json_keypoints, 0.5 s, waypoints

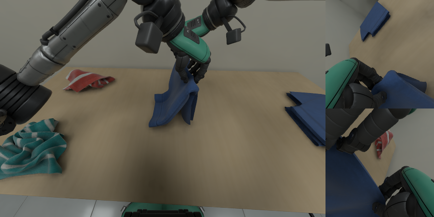R 628 -77 1009, 46 0 -89, 3 100 1, 3, tips 15 42 123, 19 61 126, 4 59 125, -12 54 122, -28 54 110. L 464 -72 1011, 26 -1 -97, 2 100 0, 0, tips 16 -45 121, 22 -62 126, 3 -59 126, -13 -55 123, -28 -55 109. Base. Head 0 35. Camera 190 0 1196, 66 0 -75, 0 -100 0
{"right": {"points": [572.6, -77.0, 1115.6, 628.0, -89.0, 1009.2, 628.7, -65.8, 1009.4], "thumb": [15.0, 41.7, 122.6], "index": [19.5, 60.8, 125.7], "middle": [4.2, 58.7, 125.3], "ring": [-12.2, 53.5, 122.3], "little": [-27.6, 54.3, 109.6]}, "left": {"points": [433.3, -71.1, 1127.0, 464.4, -61.9, 1011.0, 463.9, -81.9, 1011.0], "thumb": [16.4, -45.4, 121.4], "index": [21.9, -61.6, 126.0], "middle": [3.1, -59.1, 125.8], "ring": [-13.1, -54.7, 122.5], "little": [-28.0, -54.8, 109.5]}, "base": [0.0, 0.0, 0.000], "head": [0.000, 0.612]}

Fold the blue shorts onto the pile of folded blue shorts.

{"right": {"points": [573.6, -75.6, 1167.5, 627.6, -91.3, 1061.0, 630.0, -71.5, 1061.2], "thumb": [19.3, 70.9, 107.2], "index": [19.7, 39.1, 116.8], "middle": [4.7, 47.9, 120.4], "ring": [-12.0, 52.6, 122.0], "little": [-27.5, 54.2, 109.6]}, "left": {"points": [434.3, -56.3, 1178.4, 466.1, -50.1, 1062.5, 463.8, -70.0, 1062.5], "thumb": [19.8, -71.3, 107.2], "index": [20.0, -39.5, 116.9], "middle": [4.7, -47.7, 120.6], "ring": [-12.7, -52.6, 121.7]}, "base": [0.1, 0.0, 0.000]}
